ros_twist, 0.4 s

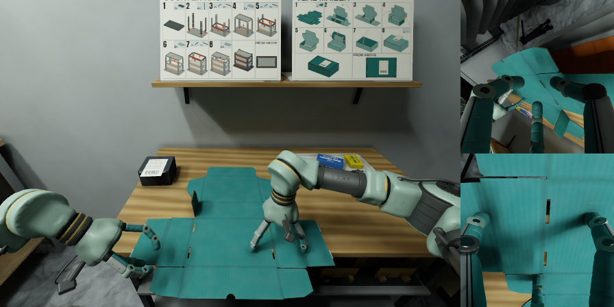R 484 -134 15, 0 0 -100, 51 86 0, 142, tips 0 -82 146, 71 41 147, -71 41 146. L 381 196 70, 6 -68 -73, 6 73 -68, 44, tips 0 30 146, 26 -15 147, -26 -15 147. Base. Head 0 31. Camera 114 1 520, 86 0 -52, 0 -100 0

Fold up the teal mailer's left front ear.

right_twist: {linear: {x: 0.001, y: 0.000, z: -0.001}, angular: {x: 0.00, y: 0.00, z: 0.00}}
right_gripper: {position: 0.133}
right_thumb: {thumb_x: 0.000, thumb_y: 0.003, thumb_z: 0.000}
right_index: {index_x: 0.000, index_y: 0.000, index_z: 0.000}
right_middle: {middle_x: 0.000, middle_y: 0.000, middle_z: 0.000}
left_twist: {linear: {x: -0.005, y: 0.000, z: -0.005}, angular: {x: 0.00, y: 0.00, z: 0.00}}
left_gripper: {position: 0.044}
left_thumb: {thumb_x: 0.000, thumb_y: 0.000, thumb_z: 0.000}
left_index: {index_x: 0.000, index_y: 0.000, index_z: 0.000}
left_middle: {middle_x: 0.000, middle_y: 0.000, middle_z: 0.000}
cmd_vel: {linear: {x: 0.000, y: 0.000}, angular: {z: 0.000}}
head: {pan: 0.00, tilt: 0.00}
